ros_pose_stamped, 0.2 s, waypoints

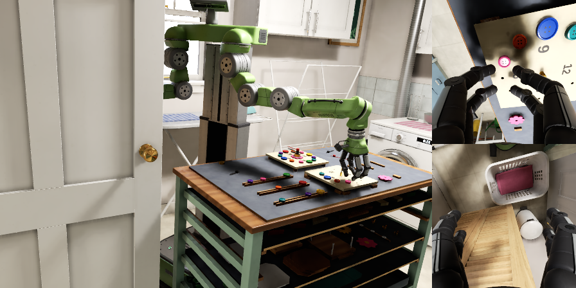R 477 -338 104, 0 0 -100, 49 87 0, 126, tips 18 -74 147, 18 74 147, -18 74 147, -18 -74 147. L 92 812 69, -12 6 -99, -49 -87 0, 25, tips 18 20 146, 18 -21 147, -18 -18 146, -18 19 146. Base. Camera 1425 1238 522, -74 -62 -27, -65 76 6
right_pose: {position: {x: 0.4768, y: -0.3380, z: 0.1041}, orientation: {x: 0.254, y: 0.967, z: 0.000, w: 0.001}}
right_gripper: {position: 0.1261}
right_thumb: {thumb_x: 0.0184, thumb_y: -0.0739, thumb_z: 0.1466}
right_index: {index_x: 0.0184, index_y: 0.0737, index_z: 0.1467}
right_middle: {middle_x: -0.0184, middle_y: 0.0737, middle_z: 0.1467}
right_ring: {ring_x: -0.0184, ring_y: -0.0738, ring_z: 0.1466}
left_pose: {position: {x: 0.0923, y: 0.8122, z: 0.0685}, orientation: {x: -0.965, y: 0.253, z: 0.067, w: 0.016}}
left_gripper: {position: 0.0249}
left_thumb: {thumb_x: 0.0181, thumb_y: 0.0201, thumb_z: 0.1465}
left_index: {index_x: 0.0184, index_y: -0.0208, index_z: 0.1465}
left_middle: {middle_x: -0.0184, middle_y: -0.0185, middle_z: 0.1459}
left_ring: {ring_x: -0.0184, ring_y: 0.0186, ring_z: 0.1463}
base: {forward: 0.0000, left: 0.0000, turn_left: 0.000}

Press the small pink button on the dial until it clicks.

right_pose: {position: {x: 0.4767, y: -0.3380, z: 0.1041}, orientation: {x: 0.254, y: 0.967, z: -0.001, w: 0.002}}
right_thumb: {thumb_x: 0.0184, thumb_y: -0.0738, thumb_z: 0.1467}
right_index: {index_x: 0.0184, index_y: 0.0736, index_z: 0.1467}
right_middle: {middle_x: -0.0184, middle_y: 0.0736, middle_z: 0.1467}
right_ring: {ring_x: -0.0184, ring_y: -0.0737, ring_z: 0.1466}
left_pose: {position: {x: 0.0928, y: 0.8125, z: 0.0675}, orientation: {x: -0.965, y: 0.253, z: 0.067, w: 0.016}}
left_gripper: {position: 0.0174}
left_thumb: {thumb_x: 0.0181, thumb_y: 0.0151, thumb_z: 0.1465}
left_index: {index_x: 0.0184, index_y: -0.0158, index_z: 0.1465}
left_middle: {middle_x: -0.0184, middle_y: -0.0155, middle_z: 0.1469}
left_ring: {ring_x: -0.0184, ring_y: 0.0146, ring_z: 0.1463}
